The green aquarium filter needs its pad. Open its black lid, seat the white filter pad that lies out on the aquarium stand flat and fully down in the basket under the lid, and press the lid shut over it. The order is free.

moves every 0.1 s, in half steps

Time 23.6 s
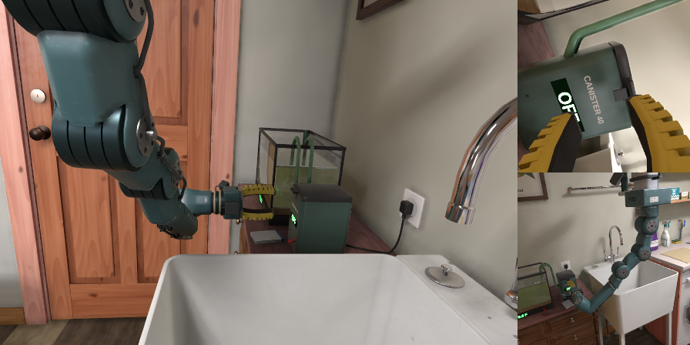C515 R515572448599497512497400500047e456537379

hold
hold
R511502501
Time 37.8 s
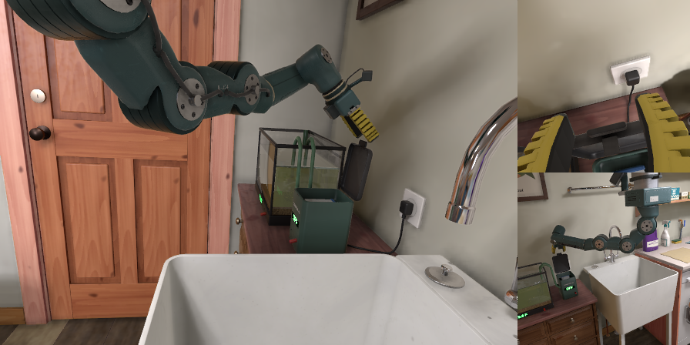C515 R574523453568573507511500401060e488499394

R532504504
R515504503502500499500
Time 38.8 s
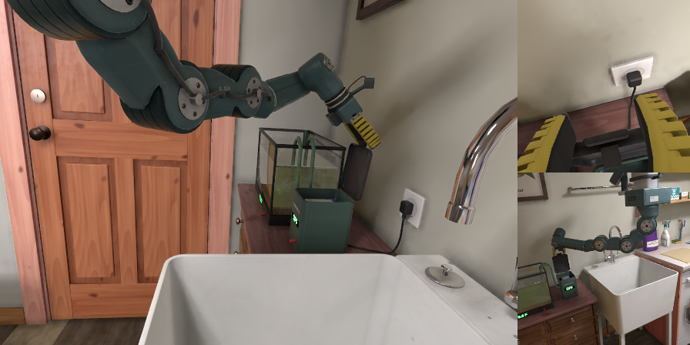C515 R575527453569572508511500401058e489500394

R423518492500500506500
R403528488498500510500
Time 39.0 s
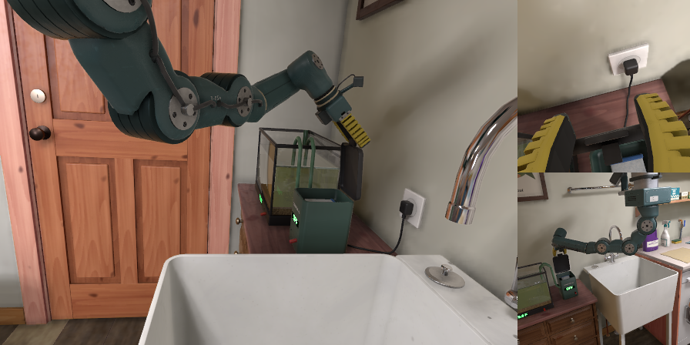C515 R566527452568573508511500401058e485504392

R395548487498500513500
R400566488499500511500
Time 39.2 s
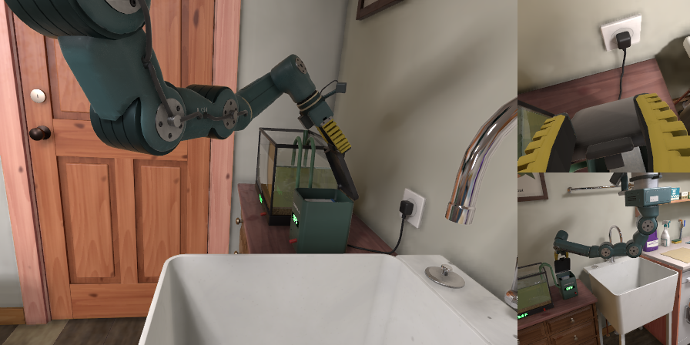C515 R557531451565576507511499401057e479510389

R416566490501500510500
R427574491499500511500
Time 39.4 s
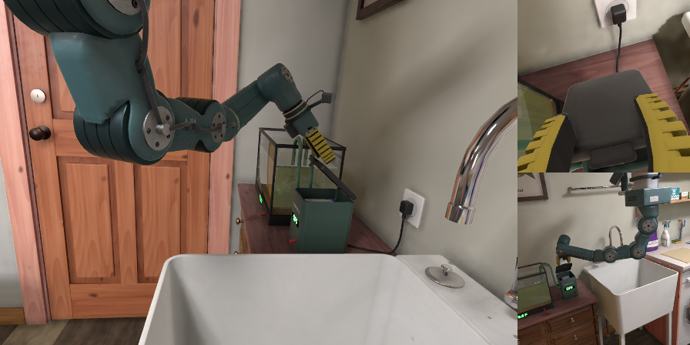C515 R546540450562578507512500401057e474515386

R444578493499500508500
R461576494499500508500
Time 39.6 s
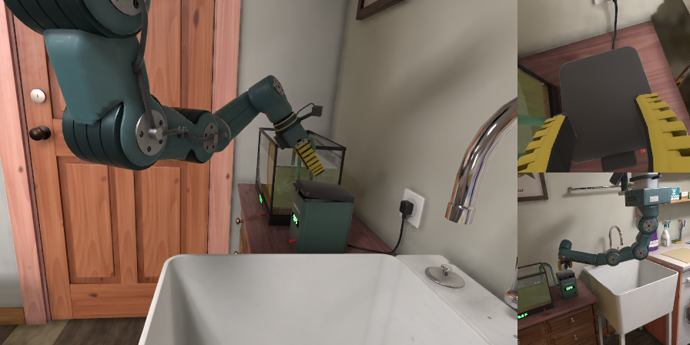C515 R540549449560580507512500401057e471520383

R479562497
R490542501
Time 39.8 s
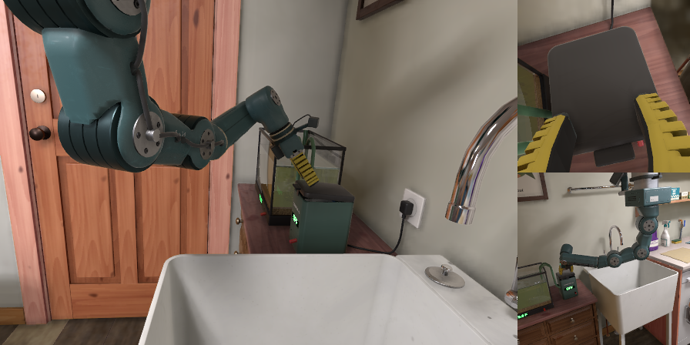C515 R539555449558581507511500401057e470523382

R493532501500500503500
R497528500
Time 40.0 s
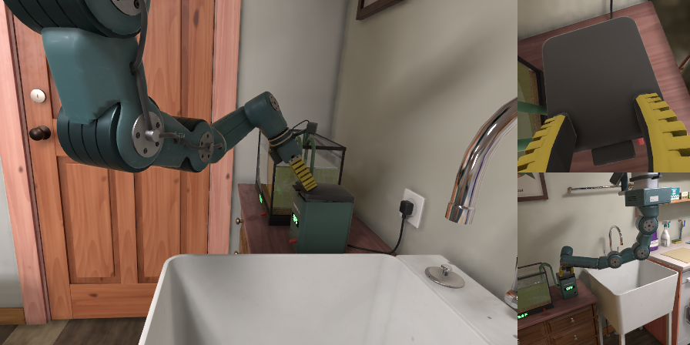C515 R538558449558581507511500401057e470524381

R500524500
R500524500
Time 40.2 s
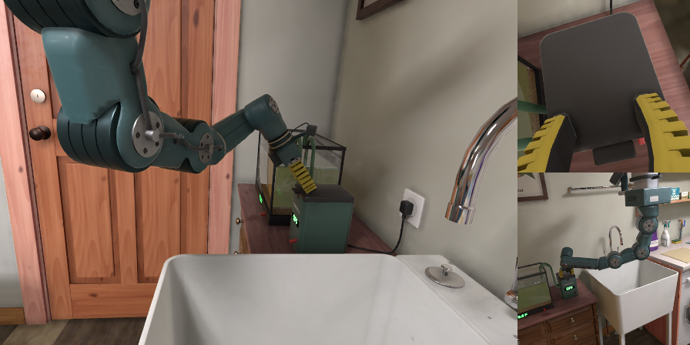C515 R538559449558582507511500401058e470524381

R499520498
Re502494499
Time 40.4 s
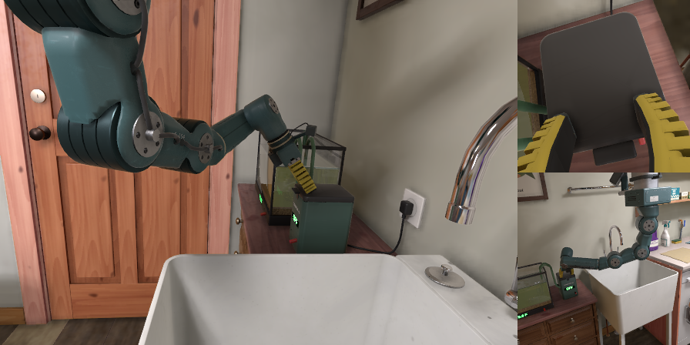C515 R538559449558581507511500401058e469524381

R500520497500500503500
hold
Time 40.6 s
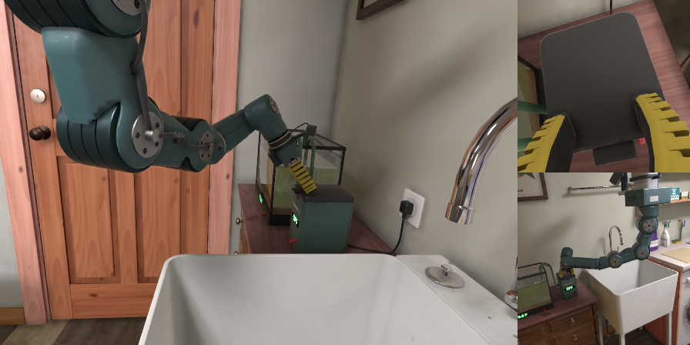C515 R538559449558582507511500401058e470523381

R500516497500500503506
R499502498
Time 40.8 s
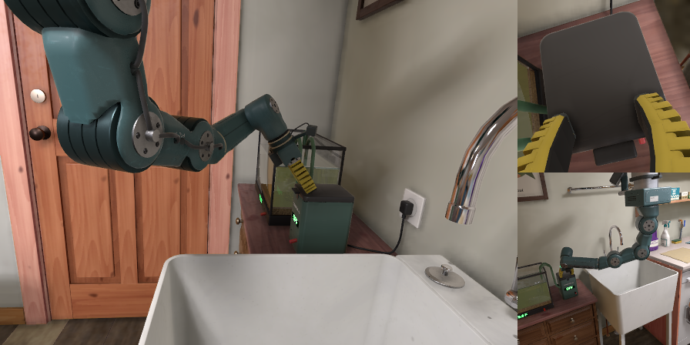C515 R538559449557582507511500401063e470523381

R494482500500500500531
R482462497
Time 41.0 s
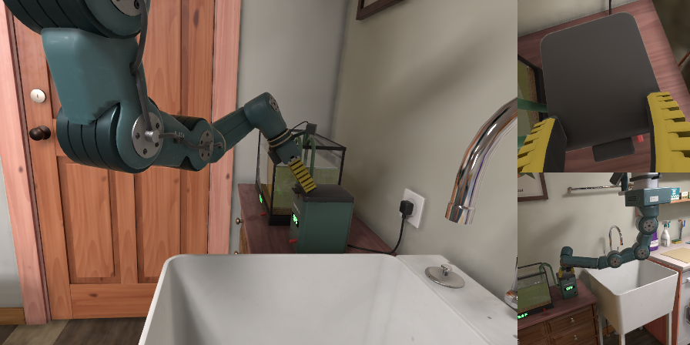C515 R537557449557582506511500401078e470523381

R466448497500500497500
R447452493500500497500
